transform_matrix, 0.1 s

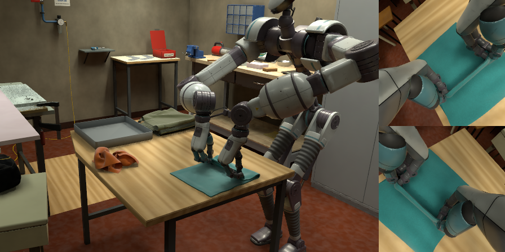R 643 101 763, -51 -15 -85, 82 24 -53, 0, tips 23 51 152, 30 70 154, 6 66 153. L 627 275 761, -52 3 -86, -85 6 52, 0, tips 22 -54 152, 34 -68 156, 6 -59 152. Base. Camera 1522 1250 1372, -53 -79 -31, -83 55 3
right matrix: -0.277 0.815 -0.509 0.643 0.961 0.236 -0.145 0.101 0.002 -0.529 -0.849 0.763; gripper: 0.000; thumb: 0.023 0.051 0.152; index: 0.030 0.070 0.154; middle: 0.006 0.066 0.153
left matrix: -0.065 -0.853 -0.517 0.627 -0.998 0.059 0.027 0.275 0.007 0.518 -0.855 0.761; gripper: 0.000; thumb: 0.022 -0.054 0.152; index: 0.034 -0.068 0.156; middle: 0.006 -0.059 0.152
base: 0.000 0.000 0.000

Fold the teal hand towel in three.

right matrix: -0.286 0.821 -0.494 0.648 0.958 0.245 -0.146 0.100 0.001 -0.515 -0.857 0.763; thumb: 0.025 0.077 0.140; index: 0.029 0.052 0.146; middle: 0.007 0.059 0.150
left matrix: -0.056 -0.862 -0.503 0.630 -0.998 0.052 0.022 0.277 0.007 0.504 -0.864 0.761; thumb: 0.025 -0.081 0.139; index: 0.028 -0.044 0.145; middle: 0.006 -0.055 0.150
